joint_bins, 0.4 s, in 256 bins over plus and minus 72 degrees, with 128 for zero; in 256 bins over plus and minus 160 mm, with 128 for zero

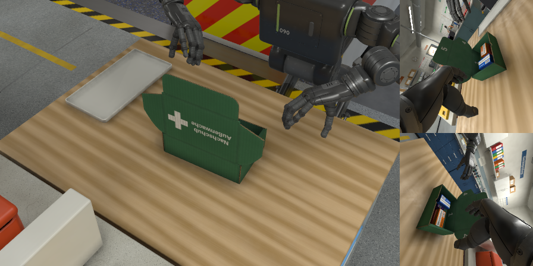R joints 111 59 -75 110 106 -55 -32, 509 -149 223, 48 13 -87, 16 96 24, 81, tips 15 -1 125, 21 94 126, 4 94 125, -13 96 121, -27 96 107. L joints 99 68 -70 113 96 -55 -25, 518 222 168, 44 -3 -90, -39 89 -22, 81, tips 14 1 124, 21 -95 125, 4 -95 125, -12 -95 122, -28 -95 107. Torso joints 192. Base. Camera 1329 466 953, -58 -40 -71, -56 83 0

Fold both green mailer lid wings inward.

117 126 134 111 151 119 74 215 128 128 128 128 128 128 128 128 128 128 128 128 128 128 128 124 116 132 112 142 126 91 214 128 128 128 128 128 128 128 128 128 128 128 128 128 128 128 127 128 128 128
